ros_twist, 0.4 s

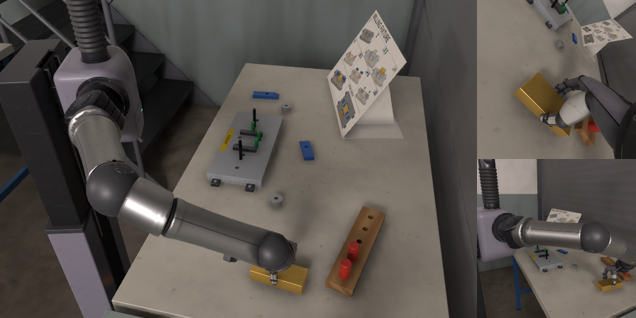R 456 -357 907, 0 0 -100, 39 92 0, 44, tips 12 11 104, 20 67 105, 5 67 105, -8 35 48. Base. Camera 386 -980 1700, -1 79 -61, 100 -2 -4

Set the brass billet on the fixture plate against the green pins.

twist: {linear: {x: 0.000, y: 0.012, z: 0.069}, angular: {x: -0.01, y: 0.00, z: -0.04}}
gripper: {position: 0.029}
thumb: {thumb_x: 0.000, thumb_y: 0.000, thumb_z: 0.000}
index: {index_x: 0.000, index_y: 0.000, index_z: 0.000}
middle: {middle_x: 0.000, middle_y: 0.000, middle_z: 0.000}
ring: {ring_x: 0.000, ring_y: 0.002, ring_z: -0.002}
cmd_vel: {linear: {x: 0.000, y: 0.000}, angular: {z: 0.000}}
